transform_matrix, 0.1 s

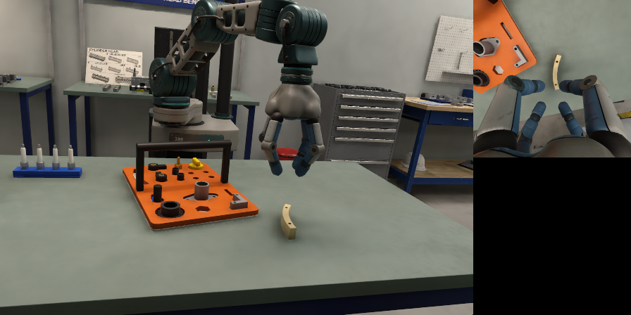R 689 175 139, 6 2 -100, 84 54 6, 43, tips 0 -31 157, 31 0 157, 0 31 157, -31 0 157. Base. Camera 1326 -75 347, -93 21 -29, 19 98 9
matrix: -0.537 0.842 0.060 0.689 0.843 0.537 0.015 0.175 -0.019 0.059 -0.998 0.139; gripper: 0.043; thumb: 0.000 -0.031 0.157; index: 0.031 0.000 0.157; middle: 0.000 0.031 0.157; ring: -0.031 0.000 0.157
base: 0.000 0.000 0.000

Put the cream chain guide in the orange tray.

matrix: -0.522 0.853 0.012 0.701 0.853 0.522 0.000 0.184 -0.006 0.010 -1.000 0.118; thumb: 0.000 -0.032 0.157
